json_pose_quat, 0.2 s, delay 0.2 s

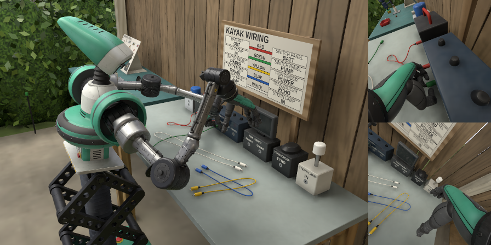R 390 -452 320, 0 0 -100, 100 0 0, 96, tips 15 -12 123, 21 106 124, 4 106 125, -13 107 122, -28 104 102. L 661 65 29, 35 -9 -93, 5 -99 12, 13, tips 17 -27 106, 17 -67 107, 7 -43 71, -10 -41 62, -22 -40 57. Base. Camera -259 -1261 805, 43 80 -42, 88 -48 -1
{"right": {"position": [0.390, -0.452, 0.320], "rotation": [0.000, -0.707, -0.707, 0.000], "gripper": 0.096, "thumb": [0.015, -0.012, 0.123], "index": [0.021, 0.106, 0.124], "middle": [0.004, 0.106, 0.125], "ring": [-0.013, 0.107, 0.122], "little": [-0.028, 0.104, 0.102]}, "left": {"position": [0.661, 0.065, 0.029], "rotation": [0.052, 0.982, 0.034, 0.177], "gripper": 0.013, "thumb": [0.017, -0.027, 0.106], "index": [0.017, -0.067, 0.107], "middle": [0.007, -0.043, 0.071], "ring": [-0.010, -0.041, 0.062], "little": [-0.022, -0.040, 0.057]}, "base": [0.000, 0.000, 0.000]}

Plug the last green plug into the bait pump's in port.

{"left": {"position": [0.660, 0.064, 0.041], "index": [0.017, -0.068, 0.108], "middle": [0.007, -0.044, 0.074], "ring": [-0.010, -0.041, 0.066], "little": [-0.022, -0.040, 0.059]}}
